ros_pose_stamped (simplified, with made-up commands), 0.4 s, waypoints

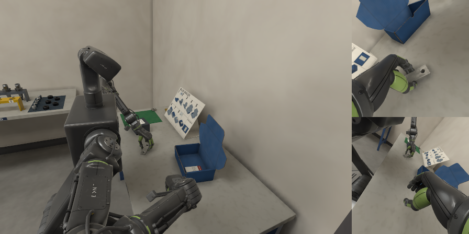R 265 -254 966, 1 17 -99, 10 98 17, 31, tips 15 24 124, 21 70 125, 4 70 125, -12 70 122, -28 72 109. L 259 276 817, -3 -12 -99, -87 48 -3, 27, tips 15 -25 124, 24 -67 126, 6 -67 125, -10 -40 62, -21 -39 56. Base. Camera 96 -727 1569, 30 84 -45, 95 -31 5
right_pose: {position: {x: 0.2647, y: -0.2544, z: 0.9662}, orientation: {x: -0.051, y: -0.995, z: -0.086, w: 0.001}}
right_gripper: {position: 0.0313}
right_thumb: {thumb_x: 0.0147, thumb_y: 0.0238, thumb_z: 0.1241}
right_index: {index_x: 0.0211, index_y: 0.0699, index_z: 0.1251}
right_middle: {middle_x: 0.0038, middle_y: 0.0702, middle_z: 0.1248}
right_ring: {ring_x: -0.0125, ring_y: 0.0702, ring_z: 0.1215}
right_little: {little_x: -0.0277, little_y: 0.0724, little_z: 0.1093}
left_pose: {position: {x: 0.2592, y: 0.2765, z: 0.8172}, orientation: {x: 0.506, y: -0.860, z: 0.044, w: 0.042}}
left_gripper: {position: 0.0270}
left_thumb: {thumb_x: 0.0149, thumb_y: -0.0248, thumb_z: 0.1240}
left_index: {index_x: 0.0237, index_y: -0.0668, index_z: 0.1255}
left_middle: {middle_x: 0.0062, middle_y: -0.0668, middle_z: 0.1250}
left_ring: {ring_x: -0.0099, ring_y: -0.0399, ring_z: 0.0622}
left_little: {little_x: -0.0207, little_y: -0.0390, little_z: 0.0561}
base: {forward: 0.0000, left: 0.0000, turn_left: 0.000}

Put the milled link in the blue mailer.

right_pose: {position: {x: 0.2645, y: -0.2545, z: 0.9662}, orientation: {x: -0.051, y: -0.995, z: -0.086, w: 0.001}}
right_gripper: {position: 0.0310}
right_middle: {middle_x: 0.0038, middle_y: 0.0708, middle_z: 0.1248}
right_little: {little_x: -0.0276, little_y: 0.0720, little_z: 0.1095}
left_pose: {position: {x: 0.2599, y: 0.2766, z: 0.8650}, orientation: {x: 0.506, y: -0.860, z: 0.044, w: 0.041}}
left_gripper: {position: 0.0125}
left_thumb: {thumb_x: 0.0161, thumb_y: -0.0413, thumb_z: 0.1194}
left_index: {index_x: 0.0226, index_y: -0.0571, index_z: 0.1234}
left_middle: {middle_x: 0.0059, middle_y: -0.0587, middle_z: 0.1222}
left_ring: {ring_x: -0.0098, ring_y: -0.0403, ring_z: 0.0579}
left_little: {little_x: -0.0206, little_y: -0.0390, little_z: 0.0537}
